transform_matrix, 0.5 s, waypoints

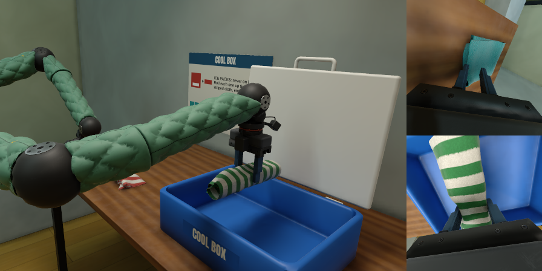R 615 -914 196, 0 0 -100, -14 -99 0, 54. L 602 -33 46, 14 67 -73, 15 72 68, 26. Camera -76 -1317 525, 74 61 -27, 64 -77 3
right matrix: 0.990 -0.140 0.001 0.615 -0.140 -0.990 0.004 -0.914 0.001 -0.004 -1.000 0.196; gripper: 0.054
left matrix: -0.980 0.149 0.135 0.602 0.201 0.718 0.666 -0.033 0.002 0.680 -0.734 0.046; gripper: 0.026

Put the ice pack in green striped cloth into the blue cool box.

right matrix: 0.990 -0.140 0.002 0.615 -0.140 -0.990 0.004 -0.914 0.001 -0.004 -1.000 0.197; gripper: 0.044
left matrix: -0.980 0.167 0.112 0.600 0.201 0.812 0.548 -0.045 0.001 0.559 -0.829 0.082; gripper: 0.046
